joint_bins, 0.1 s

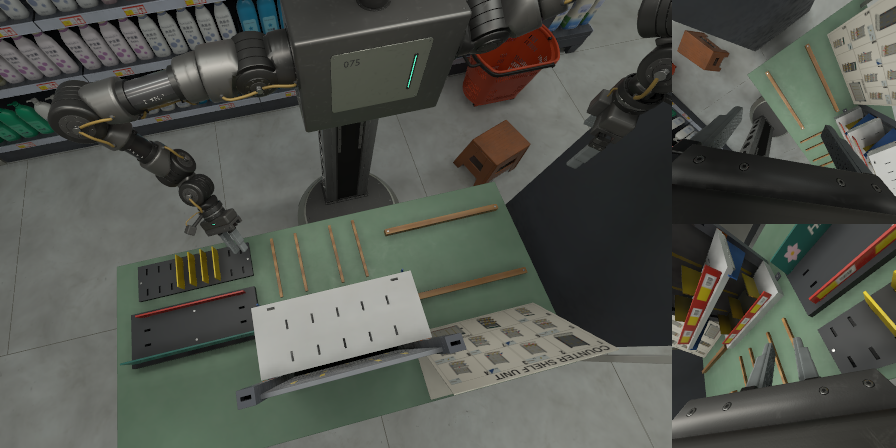R joints -9 90 -71 123 34 -11 -77, 308 -442 141, 68 29 -67, -20 -81 -55, 27. L joints 158 50 -135 126 -78 38 -161, 381 379 508, 0 0 -100, 71 -70 0, 110. Torso joints 824. Base. Camera 667 -220 1109, -35 8 -93, 23 97 -1

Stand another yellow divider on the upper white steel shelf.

129 136 130 127 116 128 128 53 128 128 128 128 128 128 128 255 128 128 128 128
